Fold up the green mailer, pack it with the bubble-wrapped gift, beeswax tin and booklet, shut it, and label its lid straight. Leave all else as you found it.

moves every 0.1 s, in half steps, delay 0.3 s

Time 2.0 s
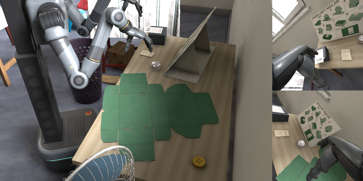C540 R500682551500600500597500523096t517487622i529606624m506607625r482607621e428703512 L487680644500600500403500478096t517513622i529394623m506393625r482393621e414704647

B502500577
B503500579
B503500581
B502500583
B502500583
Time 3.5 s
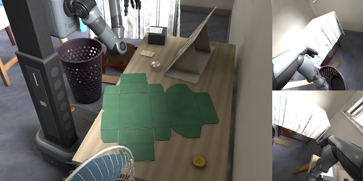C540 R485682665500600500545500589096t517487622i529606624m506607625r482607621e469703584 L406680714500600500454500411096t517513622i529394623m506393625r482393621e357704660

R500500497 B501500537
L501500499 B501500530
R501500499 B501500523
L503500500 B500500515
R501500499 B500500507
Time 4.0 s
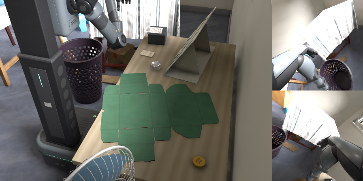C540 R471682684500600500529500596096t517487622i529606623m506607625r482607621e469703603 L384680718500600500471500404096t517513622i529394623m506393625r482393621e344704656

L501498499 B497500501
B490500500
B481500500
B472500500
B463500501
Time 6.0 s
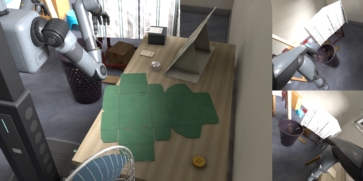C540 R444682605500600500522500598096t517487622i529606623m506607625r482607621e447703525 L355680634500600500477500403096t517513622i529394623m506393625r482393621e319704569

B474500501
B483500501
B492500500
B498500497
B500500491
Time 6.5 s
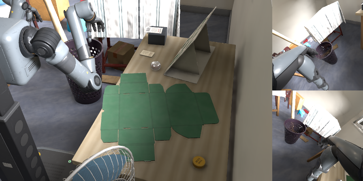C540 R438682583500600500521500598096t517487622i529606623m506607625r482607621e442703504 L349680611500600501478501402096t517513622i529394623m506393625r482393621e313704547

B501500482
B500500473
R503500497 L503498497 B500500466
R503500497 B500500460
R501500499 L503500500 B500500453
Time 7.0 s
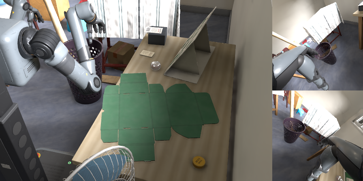C540 R441682580500600500524500597096t517487622i529606623m506607625r482607621e442703501 L353680611500600500475500403096t517513622i529394623m506393625r482393621e314704546

B500500447
B500500441
B500500436
R500500497 B500500431
B500500428
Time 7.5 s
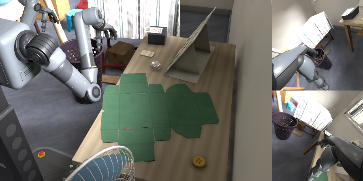C540 R457682562500600500541500591096t517487622i529606623m506607625r482607621e443703485 L376680608500600500458500409096t517513622i529394623m506393625r482393621e325704551

B500500424
L501500499 B500500421
R501498499 B500500418
B500500417
B500500417
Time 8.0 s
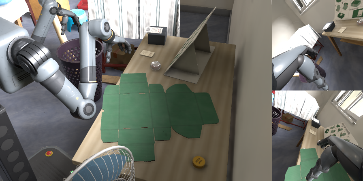C540 R474682529500600500564500577096t517487622i529606623m506607625r482607621e441703460 L409680596500600500435500424096t517513622i529394623m506393625r482393621e344704555

B500500418
B500500419
B500500421
B500500424
B500500427
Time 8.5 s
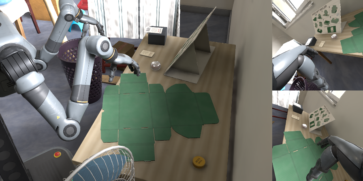C540 R483682488500600500585500553096t517487622i529606623m506607625r482607621e429703433 L441680572500600500415500448096t517513622i529394623m506393625r482393621e367704553

R499500501 B500500431
B500500436
L499500501 B500500442
B500500448
B500500455
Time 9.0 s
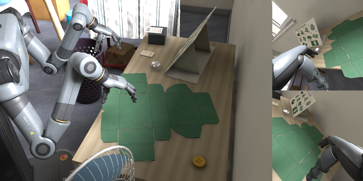C540 R480682454500600500595500530096t517487622i529606623m506607625r482607621e412703412 L461680545500600500404500471096t517513622i529394623m506393625r482393621e386704545

R500500503 B500500462
L500500503 B500500469
B500500476
L499500501 B500500483
R500500503 L497500503 B500500491
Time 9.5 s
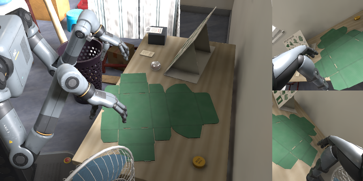C540 R471682428500600501600500510096t517487622i529606623m506607625r482607621e397703401 L471680521500600500400500491096t517513622i529394623m506393625r482393621e397704536

hold
R501498501
hold
R500500500
hold
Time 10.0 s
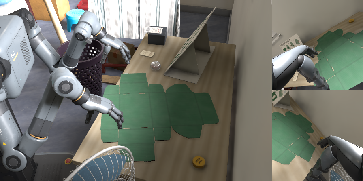C540 R468682423500600500600500505096t517487622i529606623m506607625r482607621e392703399 L472680516500600500400500496096t517513622i529394623m506393625r482393621e400704534

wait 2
Lm500507500r500502500
Lm500533495r502520501
Li500501500m500556474r504551488
Lm500552458r505563459
Lm500530460r503545449
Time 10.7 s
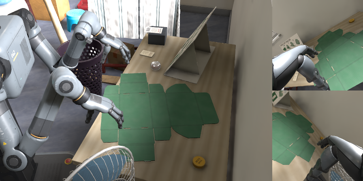C540 R469682423500600500600500505096t517487622i529606623m506607625r482607621e393703399 L472680517500600500400500495096t517513622i529394623m506394625r482393621e400704534

hold
Lm500503492
Lm500501494r500500494
Lr500499496
Rm500493500r500499500
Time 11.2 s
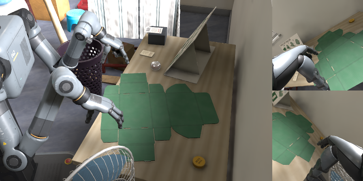C540 R469682423500600500600500506096t517487622i529606623m506607625r482607621e393703399 L472680517500600500400500495071t517513622i529395624m506456580r487460572e400704534

Rm500467495r502480501
Rm500444474r504448488
Ri500499500m500448458r505437459
Rm500470460r503456448
Rr501483459
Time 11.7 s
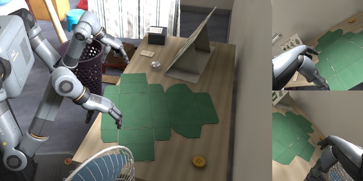C540 R469682423500600500600500505092t517487622i529606623m506586623r483595622e393703399 L472680517500600500400500495071t517513622i529395624m506456575r487460567e400704534

Rm500497492
Rm500499494r500500494
R507502502500498500500t500502501i499492502 L506502503500502500500t500497501i499508502
R538516513501484499500t500508502i499487502 L531518517499516499500t500492502i499513502e503500547
R573532524501472496500t500511502i499484499 L560534534499530496500t500488502i499516499e507496591
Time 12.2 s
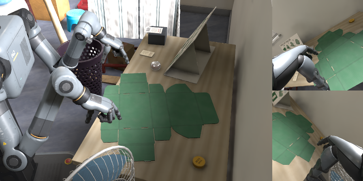C540 R469682423500600500600500505071t517487622i529605624m506544579r487540569e393703399 L472680517500600500400500495071t517513622i529395624m506456575r487460567e400704534

R591540531501466496500t500511501i499489495 L576542544499534496500t500490501i499511495e505488601
R593540533501464496500t500511498i499490489 L577544545496536496500t500490498i499510489e506486575
R590536530503464494500t500510493i499489486 L574540539496536496500t500490493i499511486
R589534525503464494500t500511487i499489489 L573536535497536494500t500489488i499511489
R589532523503464494500t500511486i499491494 L574534534499536493500t500488486i499509494
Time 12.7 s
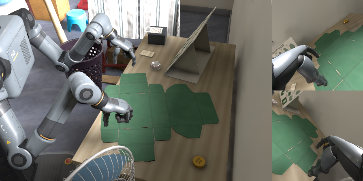C540 R485689429501600501596498527049t517499624i527587622m506544575r487540567e397702399 L485688523502600499401502517050t517501624i527413622m506456575r487460567e401703549

R589530523503464494500t500511490i500497498 L576532532497536494500t500490489i500503498
R589524523503464494500t500503499i500499500 L576528530497536494500t500497498i500501499
R586520520503464494500t500503501i499494499m500500499r500500498 L576524524497536494500t500498501i499506498m500500499r500500498
R585520516503466494500t500502499i500499500m500500501r500500499 L576522518497536494500t500497499i500501500m500500501r500500499
R580526514503466494500t500501497m500500501 L573526515499536493500t501494497i500503500m500500499
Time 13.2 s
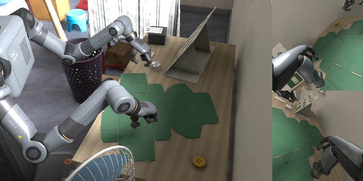C540 R509698436503600504582495557025t517516609i526573609m506544575r487540567e411695401 L506698532504600496413506550025t517483609i526427609m506456575r487460567e407697558

R568546512503472494500m500500501r500500501 L562544512497530494500t501489495i500506498m500500497r500500498
R548564509503480494500t500501499i500501500 L547566511499522496500t500499499i500499501m500499500r500500501
R525576506501488496500t500506499i499495499m500500498r500500499 L525578506500512497500m500500501
R508576500t500502500i500499500m500500499r500501500 L508576500
R500548500t500502500i500498500r500500499 L500548500
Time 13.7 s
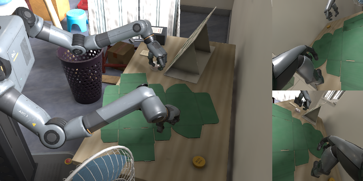C540 R529706439505600508562491578023t517518608i526572609m506544575r487540566e428682407 L524706536506600493432509572018t518478607i526431608m506456574r487460566e421683559

Rt500499500i500503500m500500501r500500501 L497516500
Ri500502500
hold
hold
hold
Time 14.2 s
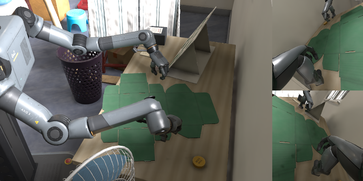C540 R532721440506599509558489581020t517521607i526571609m506544575r487540566e429681410 L527721537506599492436510576021t517479607i526428609m506456575r487460567e423682557

R500524500 L501524496
R499546501 L502546493
R499548504 L500548494
R499538504 L500538494
R499530504 L500532494500500497500
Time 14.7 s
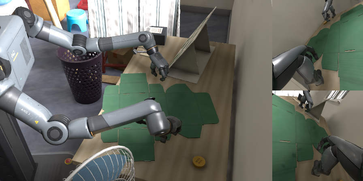C540 R532723440506599509558489581021t517521607i526572609m506544575r487540567e429681411 L527723536507599492436510576021t517479607i526428609m506456575r487460567e423682557

R499524504 L500524494
R499514501 L497514497500500500500
R500510500499500501500 L499512499
Rt501499501
Rt501499502 Lt501501502
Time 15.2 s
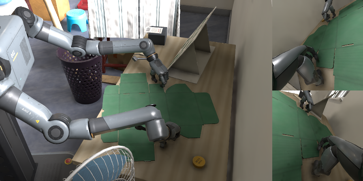C540 R532732441506599509558489581021t517521607i526572609m506544575r487540567e429682413 L527732535508599492436511576021t517479607i526428609m506456575r487460567e423683555

R500508503 L500510497
R500508514 L500510486
R500508525503500500500 L502510476497500500500t501501502
R500502523509500494500 L502502479492500494500
R500492511514500489500 L500494489486500488500
R500484508520500486500t502500501 L499486490482500484500
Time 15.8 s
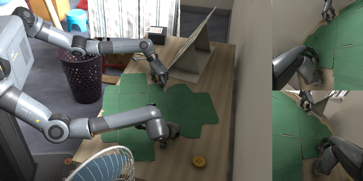C540 R531732442506600508558490581020t517521607i526572609m506544575r487540567e429682413 L527732534507599493436510576020t517479607i526428609m506456575r487460567e423683554

R498476507523500486500 L500478492479500484500
R497466511519500488500t503502499 L499466487482500487500t503498499
R497460520511500492500t503504498 L499458482487498490500t504497498
R498454535506502497500t504505497 L501454466496498496500t504496498
R499456554500506503500t505506497 L504456446501496504500t505495498
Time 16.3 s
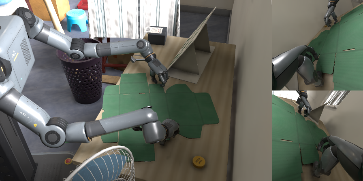C540 R532729445515597520556475579024t516517610i526572609m506544575r487540567e425687412 L528729531517597481438526574024t515482610i526428609m506456575r487460567e419688555

R500474575496514507500 L507474427504486507500t506494498
R503500586494522508500t506505499 L510498415506476509500
R506526584496530507500t505503501 L514526417503470509500t506496501e491516473
R510546571497536506500 L517546428501464507500t505501502e487516487
R510544560501538501500t501498502e478524538 L515546444501464501500t502502501e486514488
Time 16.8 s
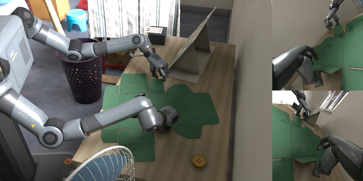C540 R531715453518596521560472575020t516521605i526572609m506544575r487540567e424688413 L528716523521596481434528570021t515480606i526428609m506456575r487460567e418689553

R499536551501534499500t500498502e484516521 L502536451500468497500t500502501e489510489
R494540537500522497500e490508507 L496540462499476496500t499502501e493508493
R497544525500512497500t499498501e494504500 L500544475499486499500t498502501e497504497
R503532511t498498501e496502499 L504532490t498502501
Re497500500
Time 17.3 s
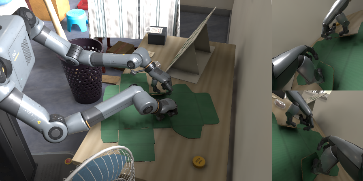C540 R533724471519597513581477554018t520523607i526572609m506544575r487540567e421694423 L531724505521597489415523547018t521477607i526428609m506456575r487460567e416692548

L503514500t499502502
Rt499498502 Lt499503502
Rt499497502
R503508497 L503508503500502500500t499503503
R502476487500490500500t499497502 L503474514500512500500t499503503
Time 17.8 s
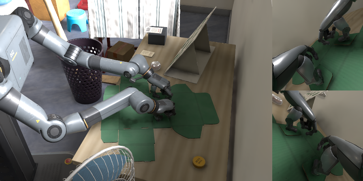C540 R532729474521597512584476549019t518522607i526572609m506544575r487540567e420694423 L530729502522597490413524542019t518478606i526428609m506456575r487460567e416692547

R503440475499478501500 L500438528500522500500
R499426467497470503500t499498500 L497426534501530501500t499502501
R494436465496466504500t500500499 L492436535504534504500t500500499
R495454463496466507500t500501499 L492452535506534506500t500499499
R498466463496466507500t500502499 L494464537507534507500t500498499
R491470459493466507500 L487470541506534509500t500498499
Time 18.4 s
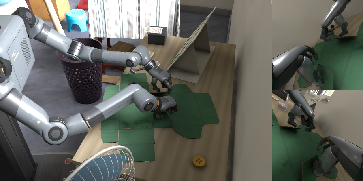C540 R532719470518598513576478561022t517519609i526572609m506544575r487540567e423690417 L530719506519597487419523554022t517481609i526428609m506456575r487460567e418688555

R477472450493470507500 L474472548504528507500t500499499
R451482441 L447480554504514504500
R430492437497500503500 L426492558504502504500
R420498435496506504500 L414498558503496503500
R419500439497506503500 L413502554503494503500
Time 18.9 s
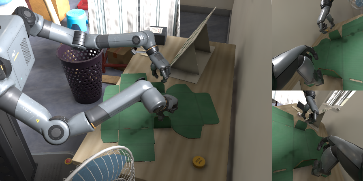C540 R529710458508599511555486582021t517520608i526572609m506544575r487540567e429680408 L526710518510599489439515577021t517479608i526428609m506456575r487460567e423679563

R416510448499506501500 L413510545503494503500
R413516459 L412516533
R411522475500502503500 L409522516500498503500
R410526487 L409526504
R411528494499502501500 L412528501
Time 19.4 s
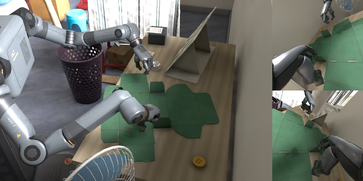C540 R508709442507599509557489581021t517520608i526572609m506544575r487540567e411689392 L503709532508599492437511577021t517480608i526428609m506456575r487460567e404687579

R412528496 L412530499
R412528496 L412530496
R418526496 L418526496
R451516498 L451516498501500501500
R484506501 L484506498
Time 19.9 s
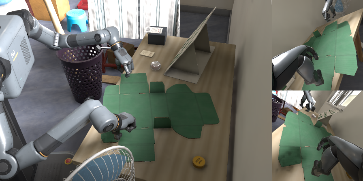C540 R485715438507599508558489581021t517520608i526572609m506544575r487540567e387696384 L481715534507599492436511576021t517480608i526428609m506456575r487460567e380693586

hold
hold
hold
hold
R499500499
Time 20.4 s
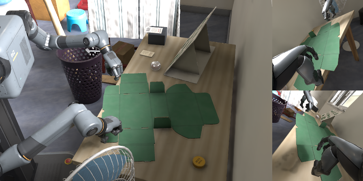C540 R472720437507599508558490581021t517520608i526572609m506544575r487540567e376697383 L467720534507599492436511576021t517480608i526428609m506456575r487460567e369694587

R499500499 L500500500
hold
hold
R499524501e496510510 L497522497499500499500
R500548503 L499544493497500497500
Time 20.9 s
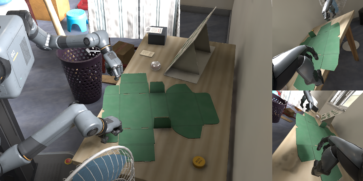C540 R472720437506599508558490581021t517520608i526572609m506544575r487540567e376697383 L467720534507599492436510576021t517480608i526428609m506456575r487460567e369694587

R501552504501498501500 L499550493496500496500
R500544503 L499542493496500496500
R500536503500500500500 L497534494496500496500
R500528503 L499526496494500494500
R499514501 L500514497
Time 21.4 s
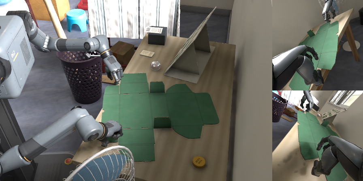C540 R471726438506599508558490581021t517520608i526572609m506544575r487540567e374699385 L467726533508599491436512576021t517480608i526428609m506456575r487460567e366696586

R499510501 L500506500
hold
Rt501500502
hold
hold
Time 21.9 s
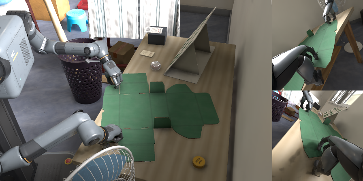C540 R471732438506599508558490581020t516521606i526572609m506544575r487540567e374699385 L467732531512598487437518575021t517480608i526428609m506456575r487460567e363698584

Rt502499502 L504502499
L506502500
Rt502499502 Li500499500
hold
hold
R500510514t501499502 L502502487
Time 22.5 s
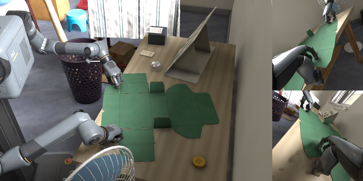C540 R472732438506600508558490581020t517521607i526572609m506544575r487540567e374699385 L467733531512598487437518575021t517480608i526428609m506456575r487460567e364698584

R498508524 L502500476
R497502523509500494500 L503494480494500497500
R497492514517500489500t502500502 L503486489489500491500
R497484508521500485500 L499478493487500490500
R496478507521500485500 L497472491487500490500t502499500
R497468511519500488500t503504499 L499466487487500490500
